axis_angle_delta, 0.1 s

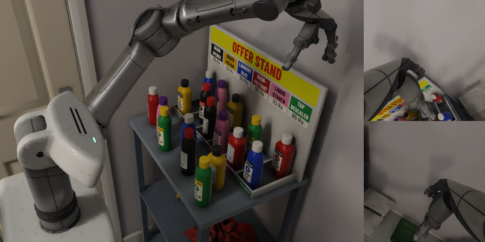R 489 -466 435, 0 0 -100, 100 0 0, 104, tips 9 -10 133, 25 112 135, 7 113 135, -11 113 131. L 658 72 486, 0 0 -100, -100 0 0, 104, tips 9 10 133, 26 -112 135, 7 -113 135, -12 -44 83. Base. Camera 68 -439 826, 37 73 -58, 89 -45 0

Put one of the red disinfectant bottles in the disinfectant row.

right position: 0.0 0.0 0.0; rotation: -0.62 -0.78 -0.06 0.1
left position: 0.0 0.0 0.0; rotation: -0.73 -0.68 0.00 0.1; thumb: 0.0 0.0 0.0; index: 0.0 0.0 0.0; ring: 0.1 0.0 -1.0
base: 0.0 0.0 0.0
